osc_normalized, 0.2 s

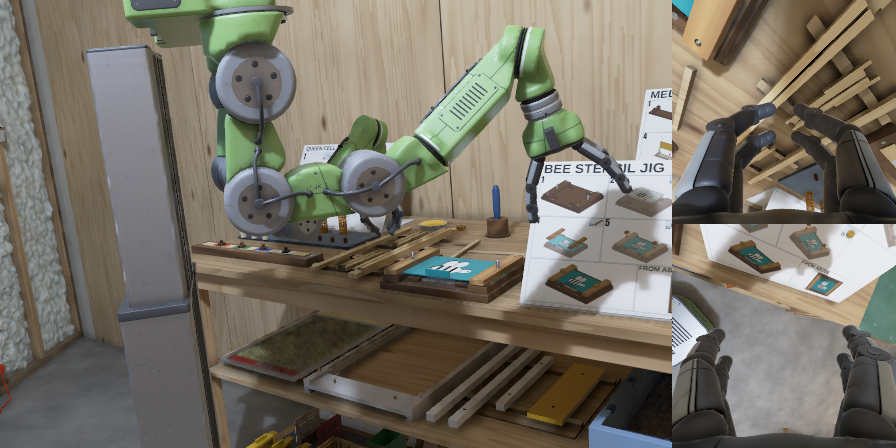R 580 -197 246, 34 0 -94, 83 -47 30, 126, tips 18 -74 147, 18 74 147, -18 74 147, -18 -74 147. L 396 433 93, 9 13 -99, -99 12 -8, 18, tips 19 17 146, 18 -17 146, -18 -17 146, -18 17 146. Base. Camera 33 -1184 461, 14 97 -20, 98 -17 -10

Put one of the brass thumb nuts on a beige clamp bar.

[0.000, 0.000, 0.000, 0.000, 0.000, 0.000, -1.00, 0.000, 0.000, 0.000, 0.000, 0.000, 0.000, 0.000, 0.000, 0.000, 0.000, 0.000, 0.000, -0.042, 0.036, -0.017, 0.057, 0.026, 0.125, 0.44, 0.000, 0.061, 0.002, 0.000, -0.066, -0.001, 0.000, -0.067, -0.001, 0.000, 0.067, -0.001, 0.000, 0.000, 0.000]
